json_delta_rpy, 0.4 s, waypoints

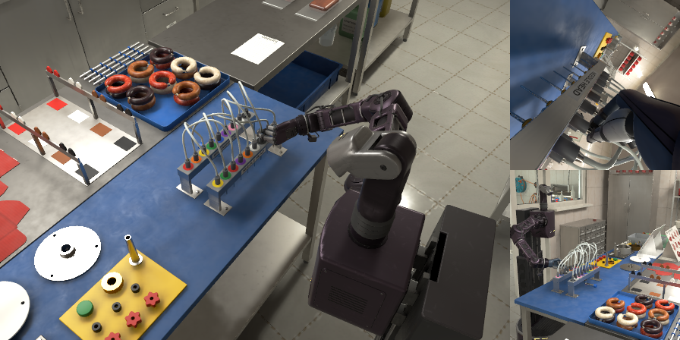R 457 -462 134, 97 -5 -22, 5 100 1, 0, tips 7 35 105, 16 45 106, 5 41 106, -8 34 48, -18 34 44. Base. Camera 33 491 1077, 29 -62 -73, -90 -43 0

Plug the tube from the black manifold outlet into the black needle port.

{"arm": {"position": {"x": 0.0, "y": -2.0, "z": -9.5}, "rotation": {"roll": -0.2, "pitch": 1.1, "yaw": -0.1}, "thumb": {"thumb_x": 5.9, "thumb_y": 6.5, "thumb_z": -3.1}, "index": {"index_x": 2.4, "index_y": -4.5, "index_z": -2.5}, "middle": {"middle_x": 0.5, "middle_y": 2.8, "middle_z": -2.4}, "ring": {"ring_x": 0.1, "ring_y": 0.5, "ring_z": 1.0}, "little": {"little_x": 0.2, "little_y": 0.5, "little_z": 1.7}}, "base": {"forward": 0.5, "left": 0.1, "turn_left": 0.0}}
